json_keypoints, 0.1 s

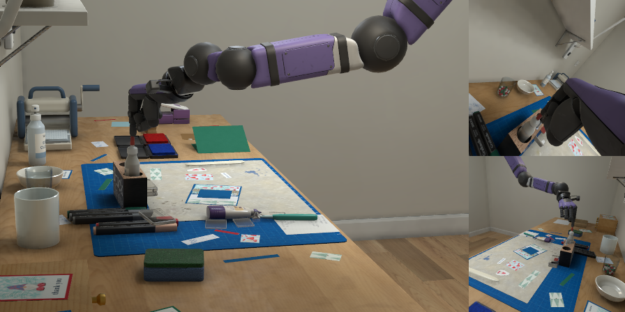R 239 630 899, 23 25 -94, 84 44 32, 0, tips 21 45 80, 18 49 119, 6 37 87, -9 31 78, -19 32 71. Camera -1268 766 1240, 95 -21 -25, -21 -98 2
{"arm": {"points": [211.3, 600.2, 1011.9, 231.1, 625.2, 895.8, 247.9, 634.0, 902.3], "thumb": [21.1, 44.5, 80.1], "index": [17.7, 49.4, 119.1], "middle": [5.8, 36.7, 87.0], "ring": [-8.6, 31.1, 78.3], "little": [-19.2, 32.2, 70.6]}}

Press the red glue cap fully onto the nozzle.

{"arm": {"points": [210.1, 596.2, 1002.6, 229.6, 620.7, 886.3, 246.3, 629.6, 892.7], "thumb": [20.6, 44.6, 80.0], "index": [17.5, 47.9, 118.6], "middle": [5.9, 36.6, 87.1], "ring": [-8.5, 31.0, 78.1], "little": [-19.0, 32.2, 70.5]}}
